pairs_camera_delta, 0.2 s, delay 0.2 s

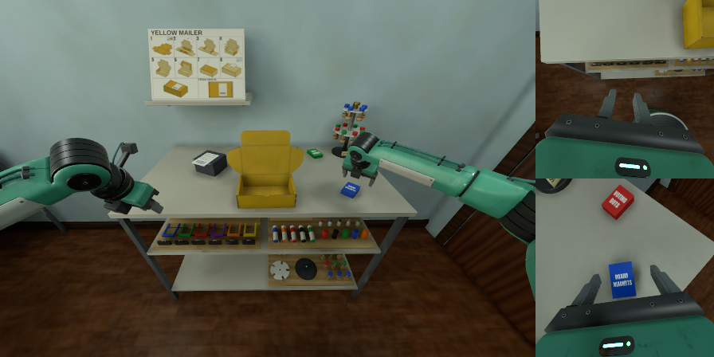R 373 1 739, 32 49 81, 77 37 -53, 92. L -320 79 490, 1 49 87, 98 17 -11, 32. Base. Head 0 35. Camera 1298, 0 -82 -58

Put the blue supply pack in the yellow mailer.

R: position x=-13 y=+37 z=+31 rotation rx=-0.1 ry=+0.8 rz=+0.5 grip=-6 | L: position x=+0 y=+0 z=+0 | base forward=+0 left=+0 turn_left=+0.0 | head pan=-0.2 tilt=+0.1
